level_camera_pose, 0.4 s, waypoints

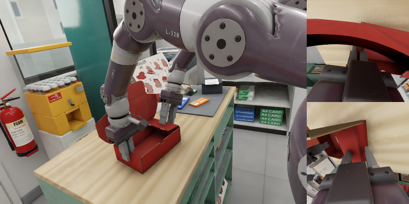R 6 356 667, -32 88 -35, 59 47 66, 43. L -137 382 513, 0 100 -1, 67 0 74, 11. Base. Camera 432, -5 37 93, 99 14 0
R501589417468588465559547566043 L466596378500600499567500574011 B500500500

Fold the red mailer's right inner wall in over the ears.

R501589417469588465559547566043 L466596378501600499567501575000
